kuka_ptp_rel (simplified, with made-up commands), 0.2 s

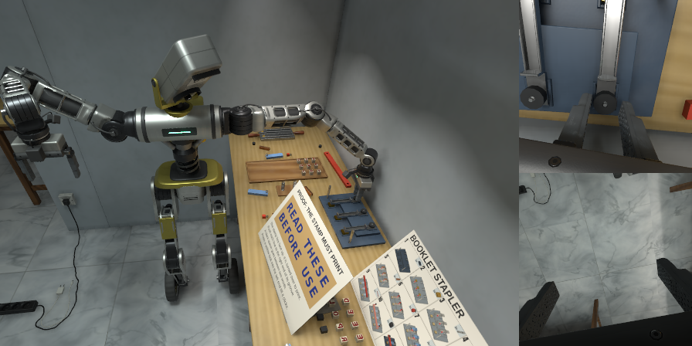R joints 3 124 20 112 130 -96 29, 317 -340 421, 0 0 -100, 0 100 0, 110. L joints 93 103 -128 55 112 -61 29, 139 733 63, 0 0 -100, -99 14 0, 31. Torso joints 463. Base. Camera 1096 109 1009, -77 14 -63, 15 99 4

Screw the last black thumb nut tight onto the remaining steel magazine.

R: PTP_REL {A1 0.05, A2 -0.03, A3 -0.01, A4 0.02, A5 0.00, A6 -0.03, A7 0.01}
L: PTP_REL {A1 -2.34, A2 -0.53, A3 0.41, A4 -0.12, A5 1.88, A6 1.12, A7 21.52}
